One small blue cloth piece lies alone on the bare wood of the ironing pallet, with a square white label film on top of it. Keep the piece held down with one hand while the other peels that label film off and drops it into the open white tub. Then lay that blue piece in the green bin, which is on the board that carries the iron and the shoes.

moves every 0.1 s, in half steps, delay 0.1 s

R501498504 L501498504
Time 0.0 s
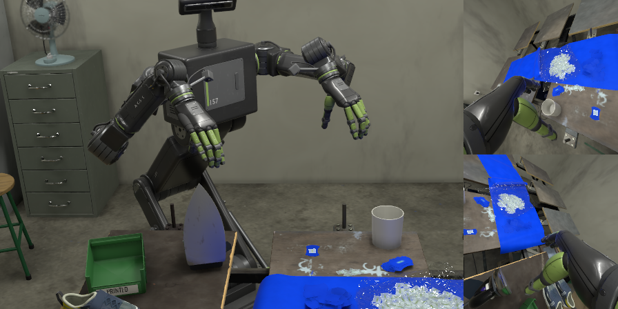C522 R479648631501600500562500421096t515488623i521606624m504606625r487607622l472604602e412651667 L570651666500600501437499578096t515512623i521394624m504394625r487393622l472396602e580633751

R501492504 L501494504
R500480502e500484500 L500482502e498484498
R500466502e500468500 L500466502e498466498
R500452502e502458500 L501450504e498456498
R501444504e506452497 L501444504e497452496
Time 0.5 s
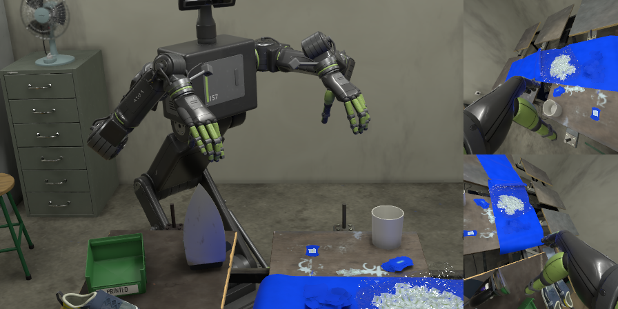C522 R479643631500600500562500421096t515488623i521606624m504606625r487607622l472604602e412648667 L570646666500600501437499578096t515512623i521394624m504394625r487393622l472396602e580630751

R501444504e504452497 L498446502e497450496
R501454504e502458500 L499454504e498456498
R501456504e500460500 L501456504e500458498
R501458504e500460500 L501458504e500460498
R500460502e498462500 L501462504e498462498
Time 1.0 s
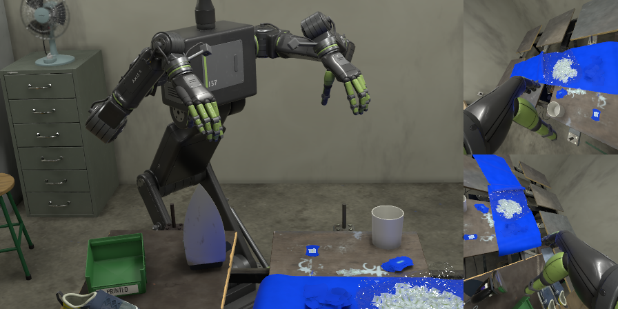C522 R479629631500600500562500421096t515488623i521606624m504606625r487607622l472604602e413633667 L570632666500600501437499578096t515512623i521394624m504394625r487393622l472396602e580615751

R500462502e500464500 L501462504e498464498
R499462504e500466500 L501464504e498466498
R501472504e498472502 L501472504e500470500
R501486504e497482505 L501486504e500482500
hold
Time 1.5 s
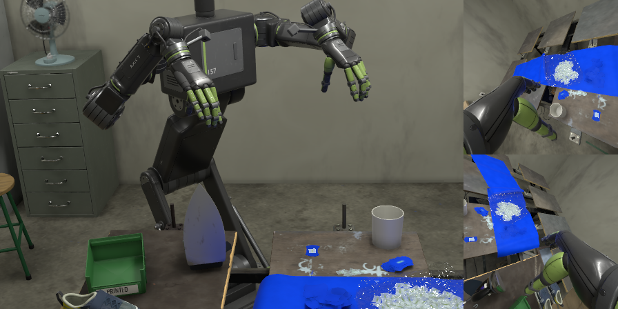C522 R479621631501600500562500421096t515488623i521606624m504606625r487607622l472604602e412625667 L570624666500600501437499578096t515512623i521394624m504394625r487393622l472396602e581607751

hold
hold
hold
hold
Li499500500m500507500r500502500
Li497500500m500533494r500520501l501508504
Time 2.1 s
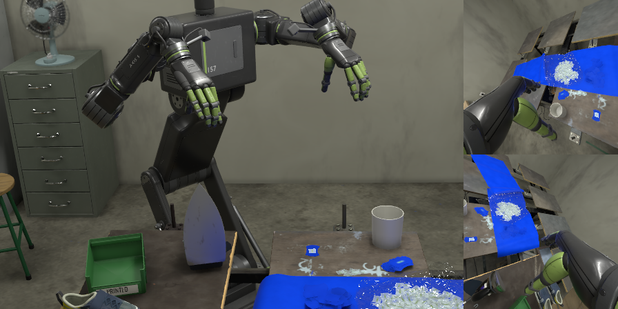C522 R479621631500600500562500421096t515488623i521606624m504606625r487607622l472604602e412625667 L570625667500600501437499578096t515512623i521394624m504394625r487393622l472396602e581607751

Li495500500m501556473r501552487l503537506
Li495500500m502552457r502563458l507561486
Lm502529460r502543447l507555457
Lr502515460l504527453
Lm500502491r501502486l501504471
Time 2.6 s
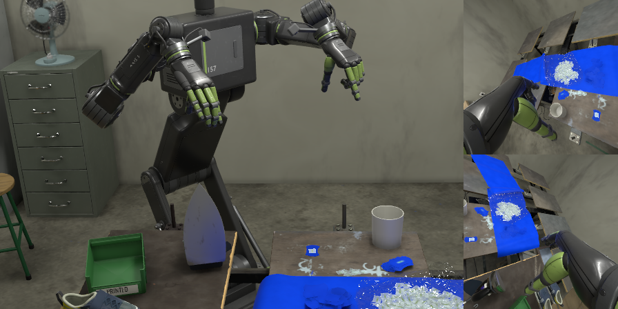C522 R479621631500600500562500421096t515488623i521606624m504606625r487607622l472604602e412625667 L570625666500600501437499578072t515512623i515395624m506456582r489460576l480462578e581607751

Lm500500494r500500498l500500493
Lm500500496r500500497l500500497
Lr500500498l500500498
Lr500500498
Lr500500498
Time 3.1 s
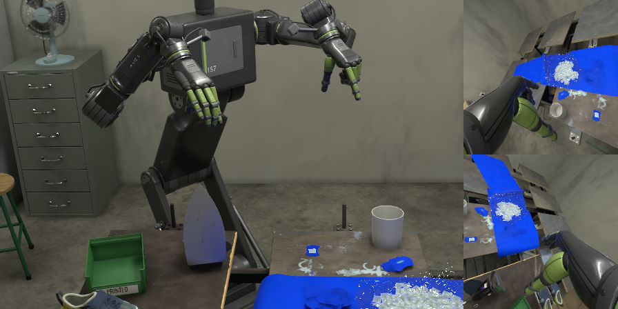C522 R479621631500600500562500421096t515488623i521606624m504606625r487607622l472604602e412625667 L570625666500600501437499578072t515512623i515395624m506456574r490460568l479461560e581607751

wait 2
R510502511500498500500t500511501i500489501m500488500r500488500l500491504e498494498 L497508508498502500500t500489502i500517502
R523510519498496500500e496490499 L494518515496504499500
R534518529498494500500t500513501i500487501m500488500r500489500l500493504 L491528521494506497500t500487501i500515501
R543522536498494500500t500512500i500489500m500488500r500489500l501493503 L489532526492506497500t500490500i500510500
R552530539500492500500t500512500i500489500m500488500r500488500l501482503 L488544530490508497500t500491500i500503500
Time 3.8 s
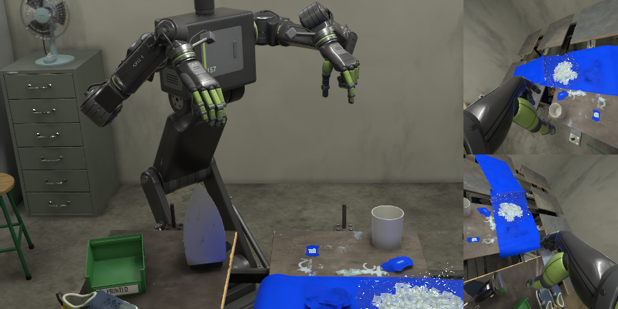C522 R485625635500600499564499423077t515501624i521592626m504593625r488594622l472596606e413625667 L568629669501600497440503580050t515499625i515412626m506457574r490460566l479461560e584613755

R556534543500490500500t500512500i500490500m500488500r500489500l501482502 L486550532490510497500t500490500i500504500
R557536545498490500500t500511500i500489500m500488500r500488500l500486500 L484554532490510497500t500499500i500502500
R556536543498490500500t500510500i500488500m500488500r500488500l500489500 L483554535488510498500t500489500i501514499m500500498r500499498l500499498
R556538541500490500500t500509500i500488500m500488500r500488500l500488500 L483554535487512496500t500498500i500502500m501500500r500499500l500499500
R556540541500490500500t500509500i500487500m500488500r500488500l500488500 L485554534489512495500m500500501r500500501e517540546
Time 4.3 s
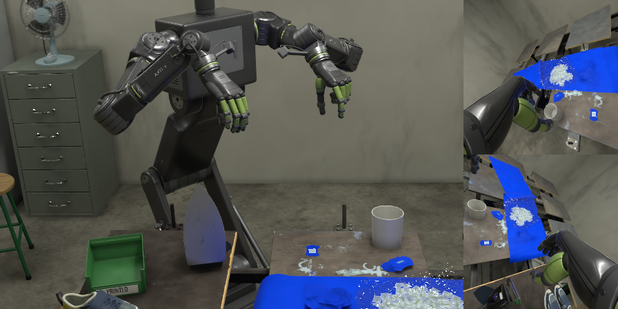C522 R498634644500600498570499429045t515517625i521576626m504576625r488577622l473575609e420630666 L564642676503599488447512584037t515491625i515420626m506456574r490460565l479461559e589624764

R556544539498490500500t500510500i500487500m500488500r500487500l500489500 L485554534490510497500t500501499m500500501l500500501e515536546
R553546535498488500500t500511500i500488500m500488500r500488500l500495500 L485554534488510498500
R553548531498488500500t500511500m500494500r500494500l500496500 L485554534487510496500
R551552529498490502500t500503499i500496499m500498499r500496500 L483556535489510495500
R550556525498490500500t501513496i500492497m500495498l500499500 L483556535489510495500
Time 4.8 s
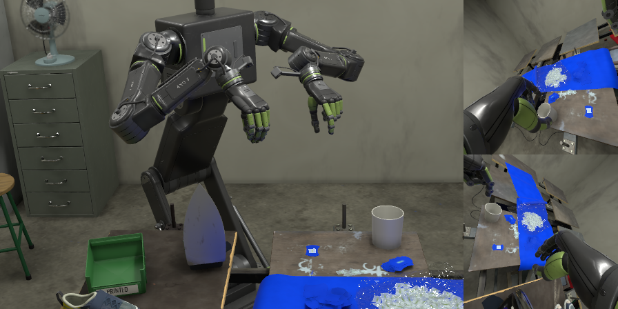C522 R514648654499600498578499437010t515533625i521558626m504558626r487559622l472560609e431639668 L560659685506597475457525587035t515487624i515419626m506456574r490460566l478460559e592637780

R547558522498488500500t500504499i500498499m500498499 L485556534488512498500
R545560518498488500500t501513496i500494498m500496499 L485556534488512498500
R545562516498490500500t502517493i499492496m500496498e527536520 L484556532487510496500e497530551
R540566513498490500500t502518492i499491496m500495498 L484556529487510496500
R537566507498488500500t500493502i500503501m500502501 L486558526487512496500
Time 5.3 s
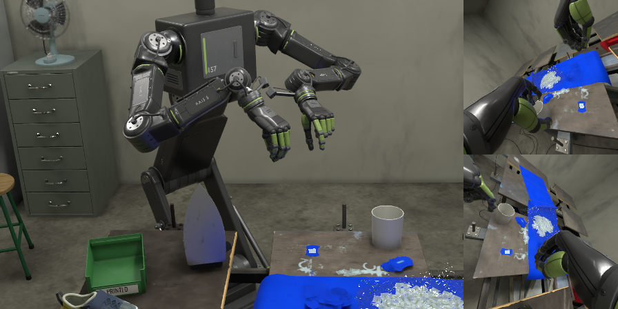C522 R527665658498600496584499445000t515544621i521553624m504553623r487557622l472559609e438648673 L555674693507593464467536587035t515487624i515419626m506456574r490460566l478460560e591647794

R535568501498488500500t500493503i500502501 L485560524487512496500
R533570501498490500500t500492503i501504501m500504502 L487560522487510496500
R530570498498490498500t500496502i500503501 L489562520487512496500
R527570494498490500500 L490564518485512496500e484526541
R525570488498490500500 L492564515485512496500
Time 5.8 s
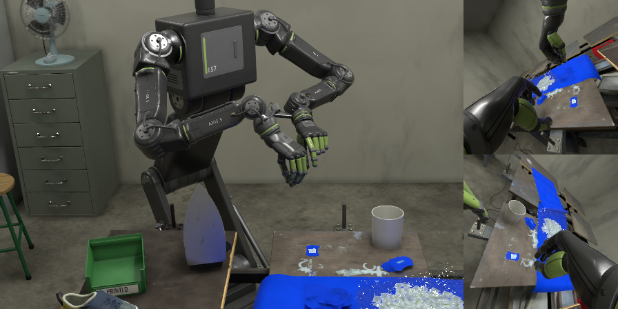C522 R536682658498600495588499453004t515537624i521557625m504556625r487557622l472559609e441653676 L552689698506588454478546586035t515487624i515419626m506456574r490460566l478460560e588654805

R523572489498490500500 L491562511485512496500
R520572485498490498500 L493562507485512496500
R520572483500490498500 L493564505485514496500
R518570481500490500500 L494560503485512494500e455540523
R516568482498492500500 L496556499485512494500e448542517
